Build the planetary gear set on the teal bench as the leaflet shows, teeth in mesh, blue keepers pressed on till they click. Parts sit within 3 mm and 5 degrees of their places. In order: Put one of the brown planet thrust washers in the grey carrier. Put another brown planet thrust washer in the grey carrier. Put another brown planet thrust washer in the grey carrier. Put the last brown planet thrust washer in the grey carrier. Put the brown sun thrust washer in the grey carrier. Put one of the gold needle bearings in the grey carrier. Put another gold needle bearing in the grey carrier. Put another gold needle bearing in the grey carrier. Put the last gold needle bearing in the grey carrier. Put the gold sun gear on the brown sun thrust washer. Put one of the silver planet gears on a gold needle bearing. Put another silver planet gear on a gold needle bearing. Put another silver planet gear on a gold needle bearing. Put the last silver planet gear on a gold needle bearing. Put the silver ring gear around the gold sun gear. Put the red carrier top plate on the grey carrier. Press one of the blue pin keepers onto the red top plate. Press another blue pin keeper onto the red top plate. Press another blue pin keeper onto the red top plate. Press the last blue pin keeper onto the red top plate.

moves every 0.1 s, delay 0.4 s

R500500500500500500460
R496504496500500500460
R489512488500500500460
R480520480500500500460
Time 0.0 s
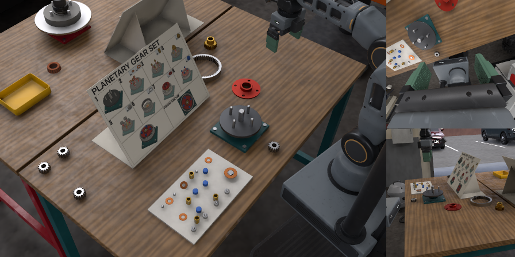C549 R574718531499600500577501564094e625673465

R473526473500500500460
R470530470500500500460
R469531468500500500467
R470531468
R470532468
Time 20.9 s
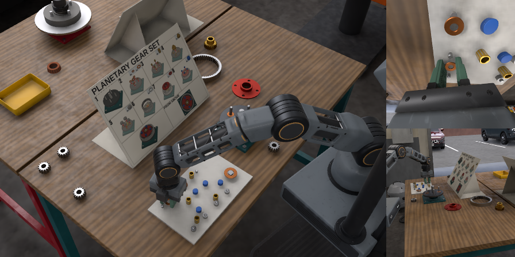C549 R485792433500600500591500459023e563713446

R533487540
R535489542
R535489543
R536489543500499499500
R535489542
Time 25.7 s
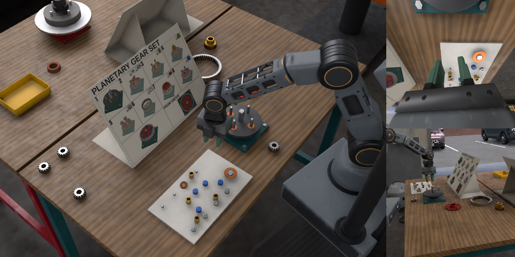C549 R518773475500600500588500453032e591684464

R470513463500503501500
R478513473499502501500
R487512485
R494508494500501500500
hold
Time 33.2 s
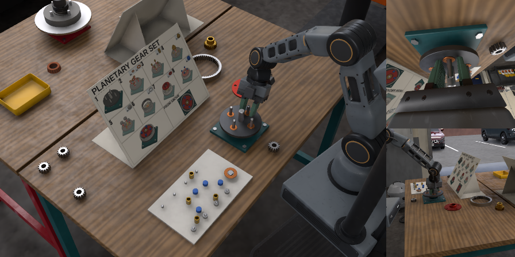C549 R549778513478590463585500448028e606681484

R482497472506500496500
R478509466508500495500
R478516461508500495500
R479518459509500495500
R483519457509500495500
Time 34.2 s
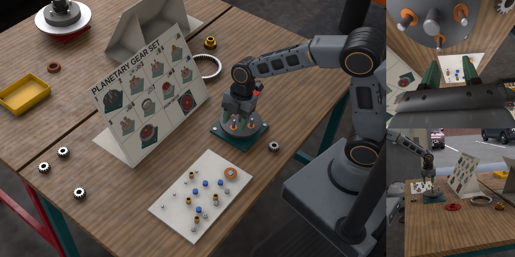C549 R536769488489598481585500448048e607677468

R499516468506501497500
R499514481503500498500
R499508492501500499500
hold
hold
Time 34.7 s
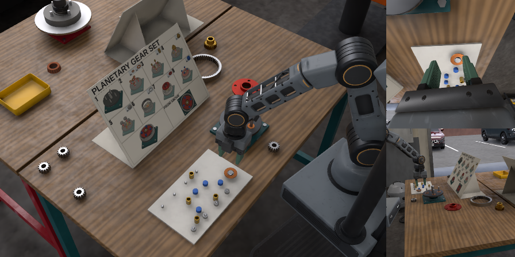C549 R533779463498600497586500448048e601679460

hold
hold
hold
R501507500
R501514499
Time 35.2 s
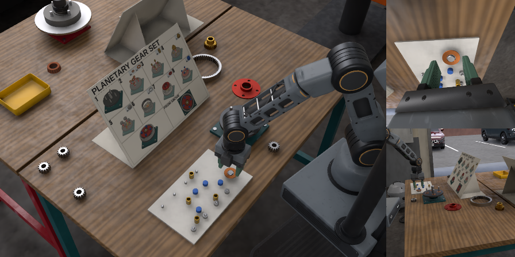C549 R533783458500600500585500448048e598680458

R500516499
R500514500
R500509500
hold
hold
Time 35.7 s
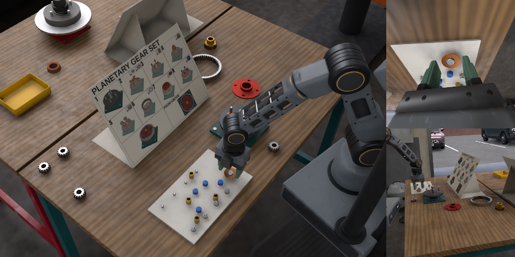C549 R533787458500600500585500448048e596681458

R500499500500500500484
hold
hold
hold
hold
hold
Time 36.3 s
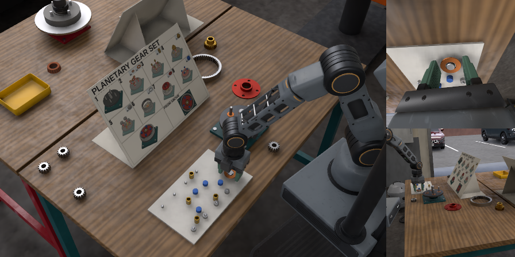C549 R533790458500600500585500448048e594682458

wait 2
R501488501
R501476504500499500500
R504471516500494500500
R506472529500489500500
R509475540500485500500
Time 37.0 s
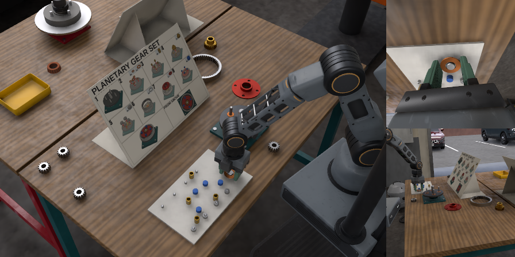C549 R533790458500600500585500448041e594682458

R511478546500482499500
R512480548500481499500
R511480549500481500500
R512480549501481500500
R511481548501482499500
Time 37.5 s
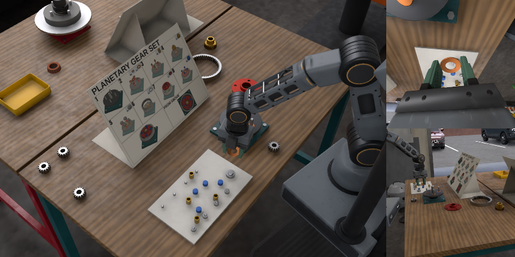C549 R536775472499600500593500464041e604678461

R510484546501482499500
R510491540500483499500
R507503526500490500500
R503512512
R500510503501499500500
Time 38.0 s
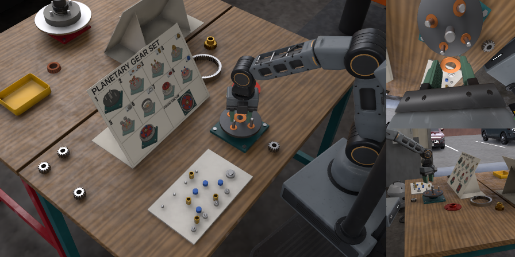C549 R542765497500600500600500498041e610676467

hold
R500500500
hold
hold
R500506500
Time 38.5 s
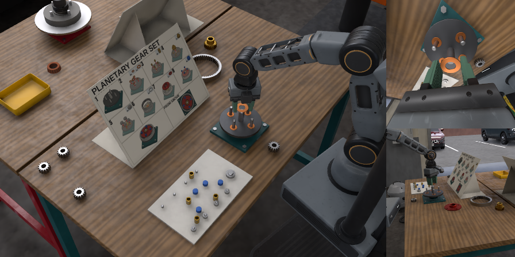C549 R544766507500600500599500511041e609677470

R501512500
R501514500
R500513500
R500517499
R500521499
R500521500
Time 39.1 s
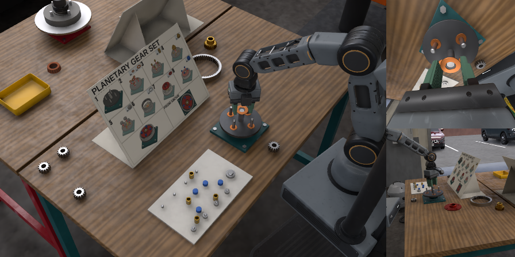C549 R544770507500600500599500511041e608677471

R500519500500500500510
R501511500500500500506
hold
hold
R500501500
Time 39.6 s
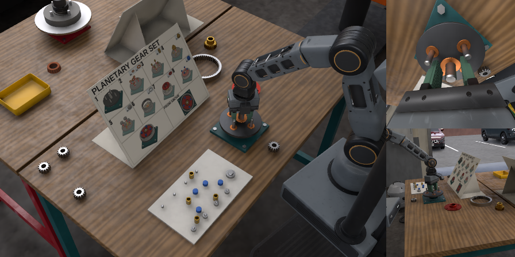C549 R544779507500600500599500511041e603679473

hold
hold
hold
R499488500
R499474499500500500477
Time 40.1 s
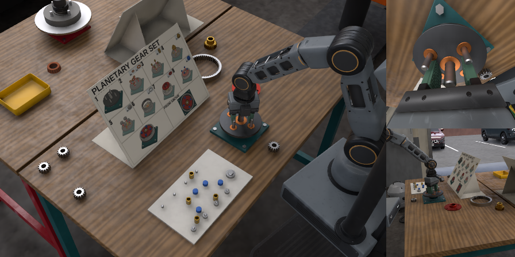C549 R544781507500600500599500511046e602680474

R497464495500501500500
R492465488
R483480474500502500500
R475498460500503500500
R471508454500504500500
R471510452500504500500
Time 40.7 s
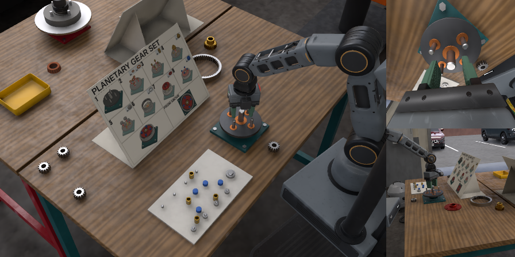C549 R543770505500600500599500510042e606678471

R471509453499504500500
R471509453499504500500
R471509453500504501500
R471509452500504501500
R470509452499504501500
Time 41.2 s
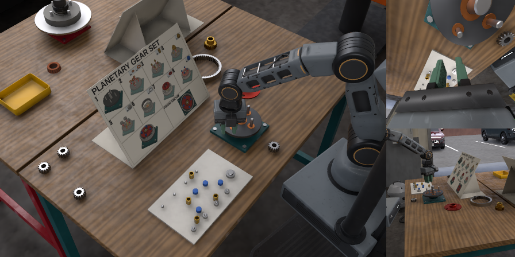C549 R530770483500600501600500504023e602679466

R470510452499504500500
R471510452500504500500
R471510453500503501500
R472511455499503501500
R475513460499504501500
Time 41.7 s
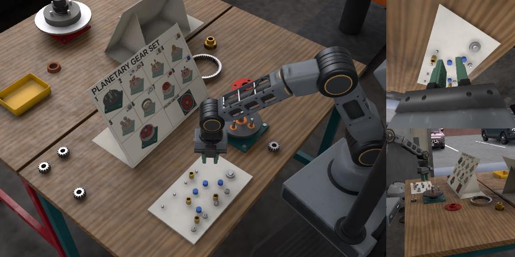C549 R515774457500600500600500497023e590684459

R483518473
R492520488
R498513498
R499504500
hold
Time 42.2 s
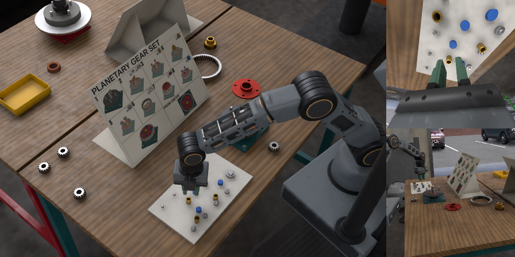C549 R501780434500600500600500490023e577695448

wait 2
R500505500
R500511500
R500513500
R500510500
R500506500
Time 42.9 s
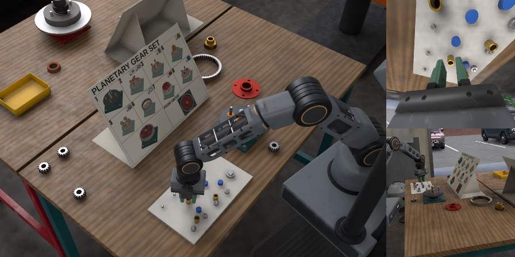C549 R500785432500600500600500490023e574698447

hold
hold
R500499500500500500485
hold
hold
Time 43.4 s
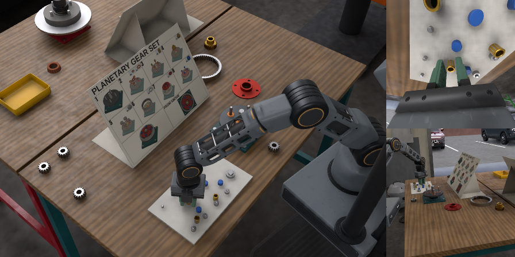C549 R500790432500600500599500490023e573700446

hold
hold
hold
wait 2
R501488501
R502476504
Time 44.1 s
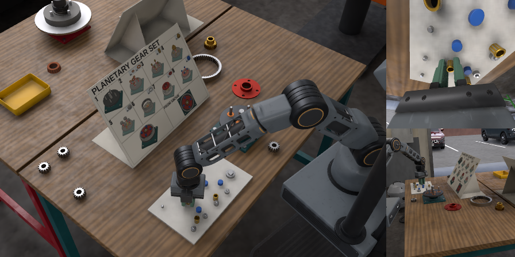C549 R500790432500600500599500490015e573700446

R510472516
R518476529
R525481539500501499500
R528485543
R528487545
R529487546500501500500
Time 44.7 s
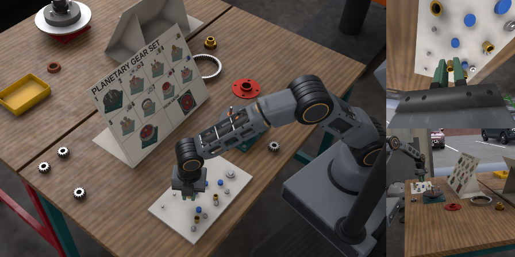C549 R501783433499600500600501490015e576696448

R529488546
R529488546
R529487546501501499500
R529487546
R529487545500501499500
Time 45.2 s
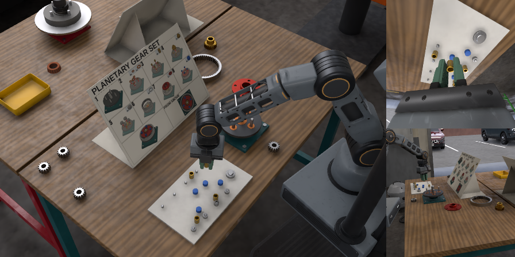C549 R516774458500600499599500489015e590684458

R529487546
R529488546500501500500
R529488546
R529487546501501499500
R529489545501501499500
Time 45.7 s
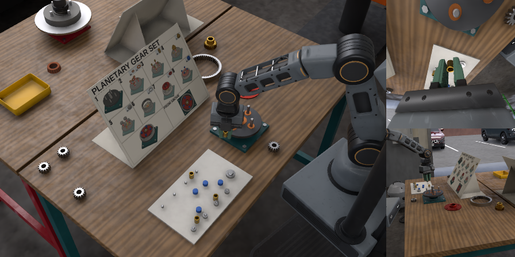C549 R531767482500600499599500487015e603678465

R525498539
R519508531
R511517518
R504520507
R501514501
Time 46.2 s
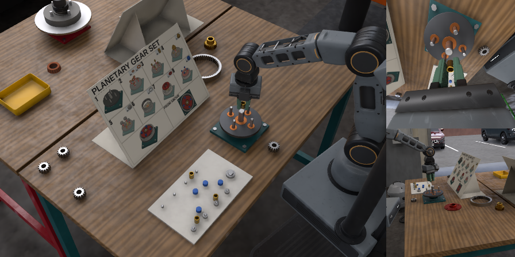C549 R546761506500600499599500485015e612676469

hold
hold
hold
hold
R500506500
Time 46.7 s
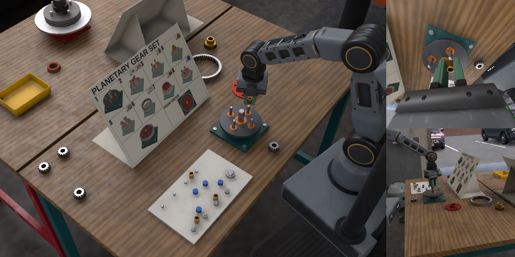C549 R551767515500600500599500485015e611677472

R500512500
R499515500
R499516500
R501521500
R501521500500500500510
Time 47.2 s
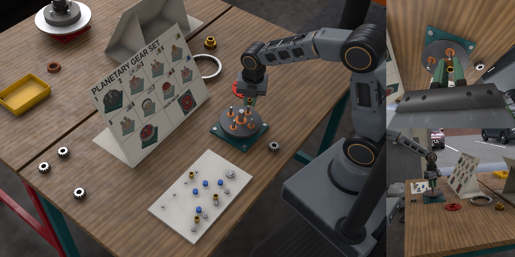C549 R551769515500600500599500485015e610677473

R500513500500500500506
hold
hold
R500500500
hold
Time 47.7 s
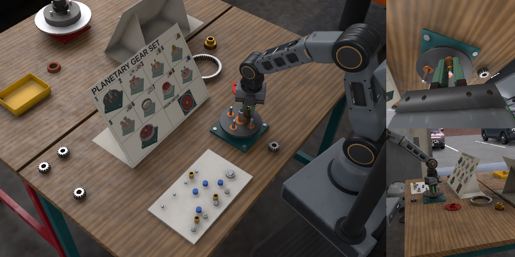C549 R551779515500600500599500485015e606679476

hold
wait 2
R500486500
R499471500500500500503
R495463496500501500500
R489466491500502500500
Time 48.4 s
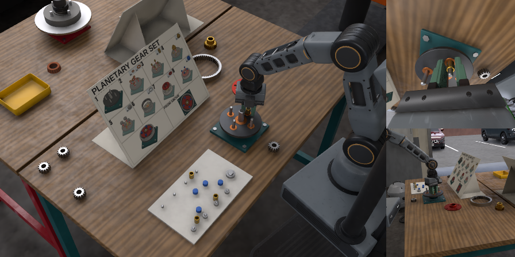C549 R551779515500600500599500485021e605679476

R477481481500505500500
R467498472500508500500
R460510466500509500500
R458513464500509500500
R459515462500510500500
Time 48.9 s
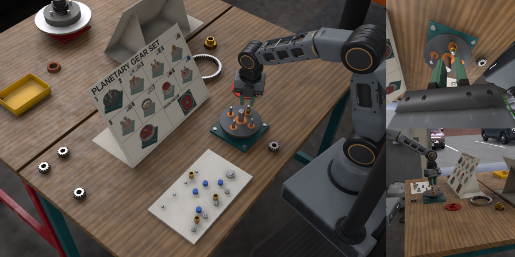C549 R549766513500600500599500484021e610677472

R460516461499510501500
R462516459499510501500
R465515457500510501500
R468516455500510501500
R470516453500511501500
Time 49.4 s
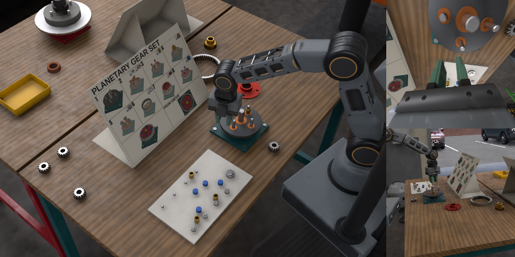C549 R527770493501600500594499466024e599681470

R471517452500511500500
R473517454500510500500
R480516465500508501500
R488514478499505501500
R495509490
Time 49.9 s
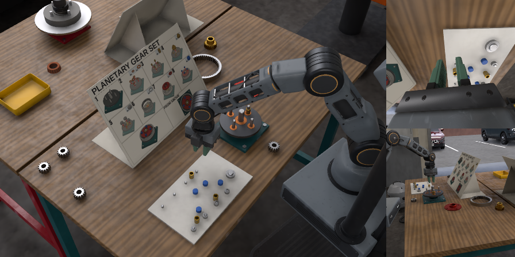C549 R509778469500600500586500449024e585688463

hold
hold
hold
hold
R500506501
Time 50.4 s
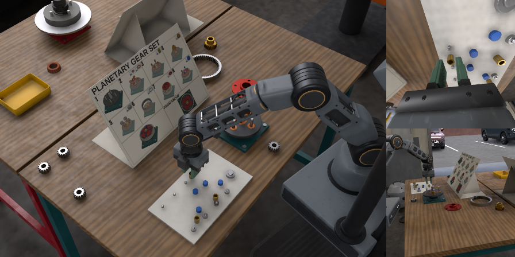C549 R502784455500600500580499441024e576695457

R501511501
R501513500
R500511500
R500507500
hold
hold
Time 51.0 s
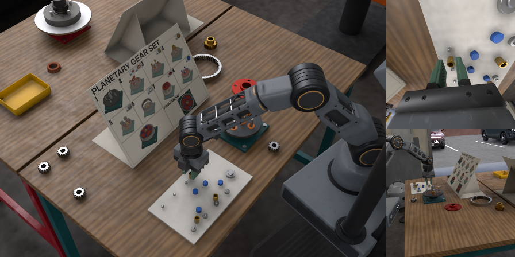C549 R502787456500600499580499441024e575696457

R500500500500500500484
R500500500
hold
hold
hold
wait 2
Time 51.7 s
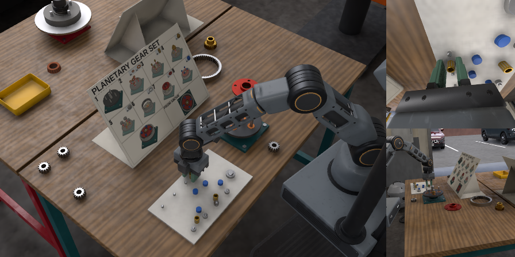C549 R502790456500600499580499441024e574697457

hold
R500488500
R502477503
R509473514500501500500
R516477527
R522481538
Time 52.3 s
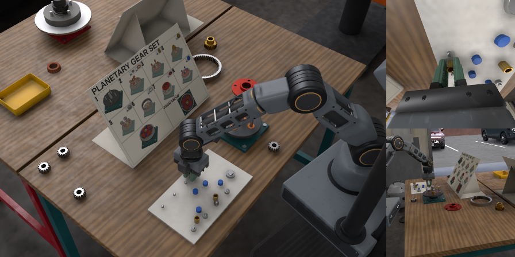C549 R502790456500600499580499441015e574697457

R526485543500501500500
R527488544
R527488544
R527488545501501499500
R527488545
